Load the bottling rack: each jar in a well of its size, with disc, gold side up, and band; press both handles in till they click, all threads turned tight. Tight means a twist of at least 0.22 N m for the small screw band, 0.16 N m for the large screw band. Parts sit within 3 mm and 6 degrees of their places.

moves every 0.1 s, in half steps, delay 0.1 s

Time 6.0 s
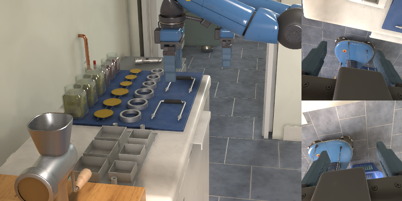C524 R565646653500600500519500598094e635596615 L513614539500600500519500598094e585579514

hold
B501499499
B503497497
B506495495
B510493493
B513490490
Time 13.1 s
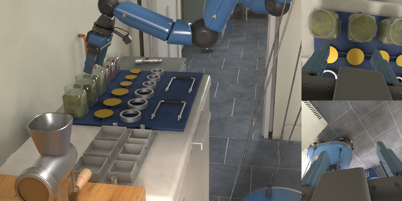C524 R579658781500600500561500580094e624608716 L444637621466594509528501596083e540605609

L464512428503490512500
L476510457504492508500
L489504481
hold
hold
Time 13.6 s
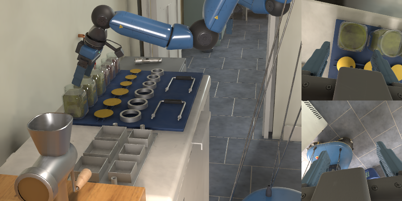C524 R578658781500600500561500580094e624608716 L437640607459591509521500598083e539605603

L500500502
L500502500
L494512502
L488524503
L482536505
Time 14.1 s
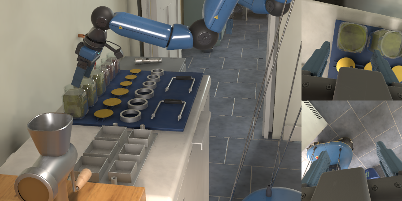C524 R579658781500600500561500580094e624608716 L436642607459591509521500598083e539605603

L480544507
L480544507
L480538505
L484532501
L488526501
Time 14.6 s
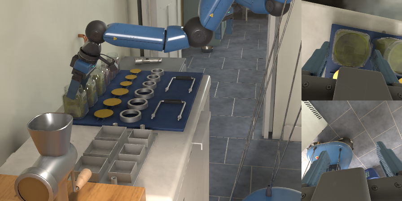C524 R578658781500600500561500580094e624608716 L430654609459591509521500598083e535603604

L494518502
L498510502
hold
L500500500
L500500498500500500479
hold
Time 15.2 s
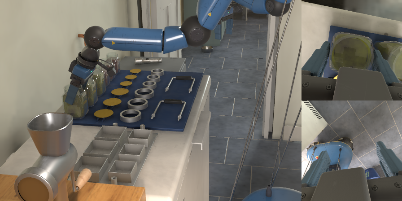C524 R579658781500600500561500580094e624608716 L428657609459591509521500598083e533602604

L500500500
hold
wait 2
L500488500500500500490
L500474498
L501454490
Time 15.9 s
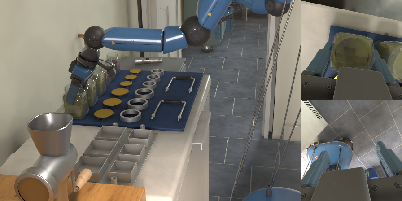C524 R578658781500600500561500580094e624608716 L429657609459591509521500598074e533602604

L505444474500502502500
L517454443
L525474415
L528490401
L528492399
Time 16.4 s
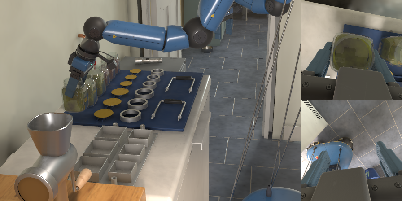C524 R578658781500600500561500580094e624608716 L432648597459591509522500598074e535603599

L528494399
L528494401
L529494403
L530492401
L530492399
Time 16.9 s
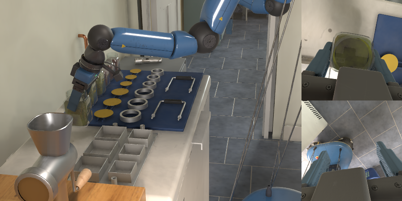C524 R578658781500600500561500580094e624608716 L439647569459591510522500597074e538604590

L530494399
L530494399
L530492401500498500500
L530494401
L529496403
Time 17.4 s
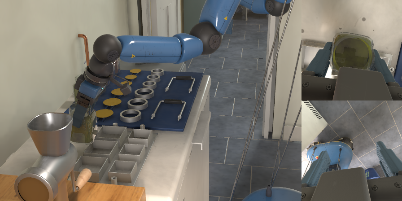C524 R578658781500600500561500580094e624608716 L447647541459591510522499598074e538601578

L527498411
L524502421
L519502445
L512500469
L505498486
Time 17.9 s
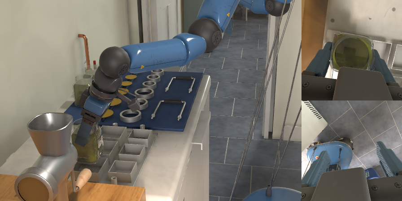C524 R578657781500600500561500580094e624608716 L453648518459591510522499598074e536595566

L502494498
hold
hold
hold
hold
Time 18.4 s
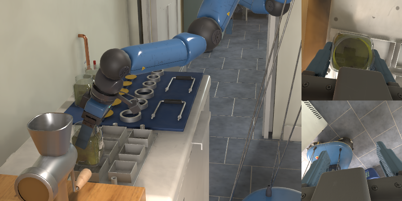C524 R578658781500600500561500580094e624608716 L453649516459591509521500598074e536594565

hold
L504492502
hold
hold
hold
L502506500
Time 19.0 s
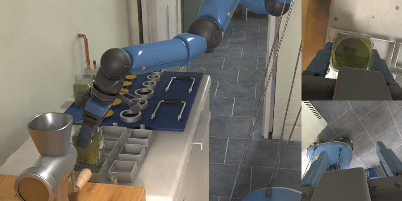C524 R578658781500600500561500580094e624608716 L454649516459591509521500598074e536594566

L500518498
L500524500
L502524500
L502524500
L504520500
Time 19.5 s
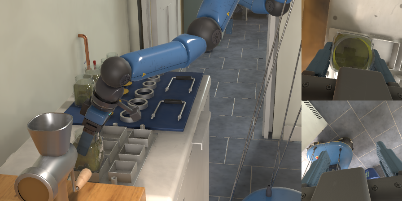C524 R578658781500600500561500580094e624608716 L453655516459591509521500598074e536594565

L504510500
L504504500
hold
hold
L502498500500500500512
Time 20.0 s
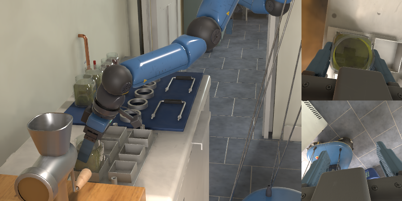C524 R578658781500600500561500580094e624608716 L453659516458590509521500598074e536594565

hold
hold
hold
hold
hold
hold
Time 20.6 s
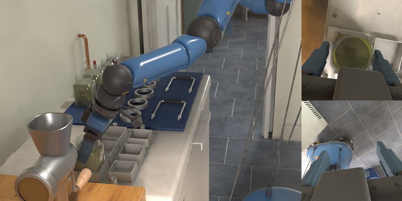C524 R578658781500600500561500580094e624608716 L453659516458590509521500598086e536594565

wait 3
L500502502
hold
L500500500
hold
hold
L506486498
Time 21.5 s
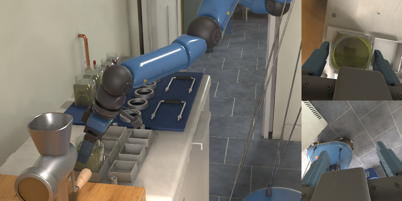C524 R579658781500600500561500580094e624608716 L453659516458590509521500598086e536594565

L512470497500500500497
L520456497498498500500
L522446505496498500500
L512446533488496503500
L498454566480492505500
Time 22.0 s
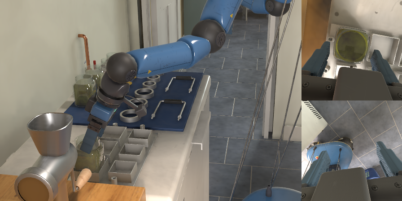C524 R578658781500600500561500580094e624608716 L457650516458591507520502598083e539597567

L489470596486494503500
L484484613496498500500
L481494617
L481496617504502498500
L483496617506502498500
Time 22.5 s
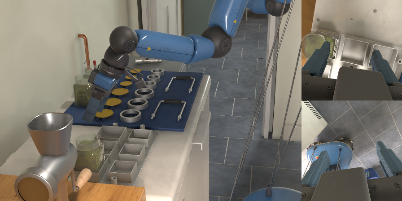C524 R579658781500600500561500580094e624608716 L454642542456590496516512598083e547606585

L484496615506502498500
L483496617506504498500
L483494619
L481494617504502500500
L481496617506502500500
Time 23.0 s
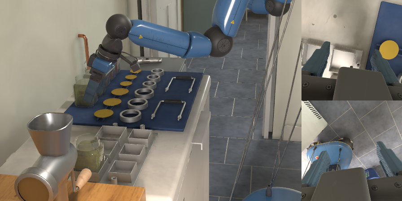C524 R579658781500600500561500580094e624608716 L450641575458591501518508598083e549609596

L484496615506504498500
L484494615506504498500
L484494615506502500500
L484496615506502500500
L484500609
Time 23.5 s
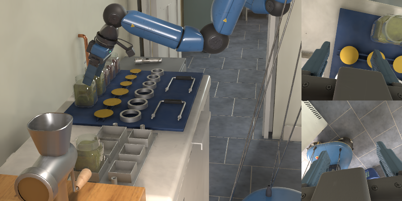C524 R578658781500600500561500580094e624608716 L445640608458591506520503598083e547608604

L485502597504502500500
L488502569
L494502540
L497500518
hold
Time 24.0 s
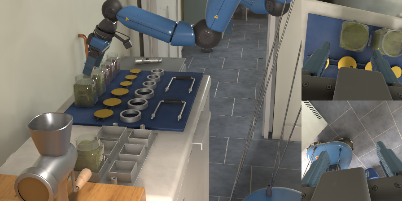C524 R578658781500600500561500580094e624608716 L442640631459591508521501598083e542606611

hold
hold
hold
hold
L494512502
L488524501
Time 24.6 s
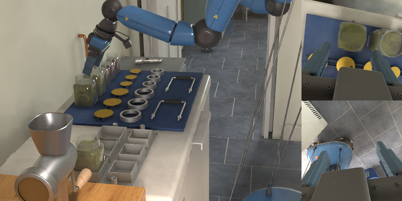C524 R579658781500600500561500580094e624608716 L442640631459591509521500598083e542606611

L482534503500502500500
L480542505
L480544505
L482540503
L484532501
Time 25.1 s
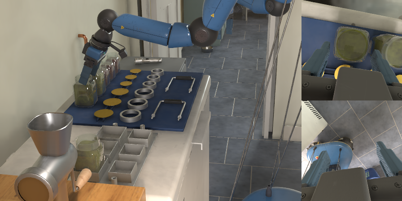C524 R578658781500600500561500580094e624608716 L437650632459591509522500598083e539605611

L488526501
L492516502
L496508502500500500479
L498504500
L500502500
